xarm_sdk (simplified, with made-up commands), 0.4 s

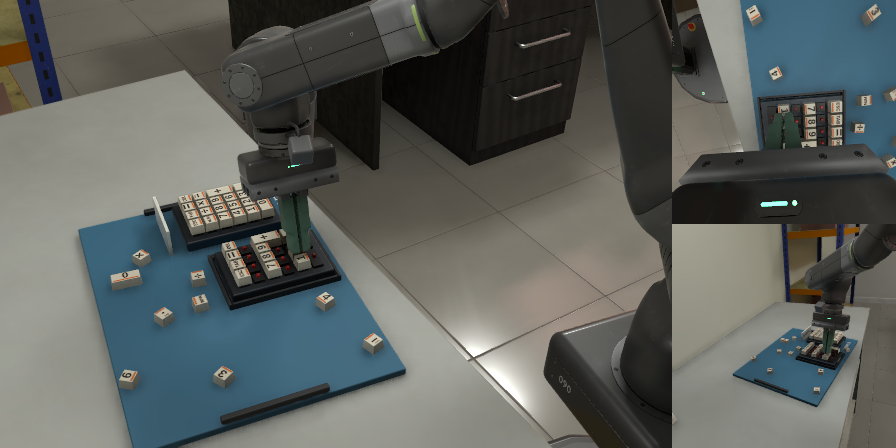R 467 -267 61, -1 26 -97, 100 3 0, 3. Base. Camera 697 492 685, -28 -75 -60, -94 35 -1
arm.set_servo_cartesian([466.8, -266.8, 60.8, 179.9, -15.1, 91.7])
arm.set_gripper_position(22)
base.move(0.0, 0.0, 0.0)

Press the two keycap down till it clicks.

arm.set_servo_cartesian([466.4, -265.2, 46.5, 179.9, -15.0, 91.7])
arm.set_gripper_position(49)
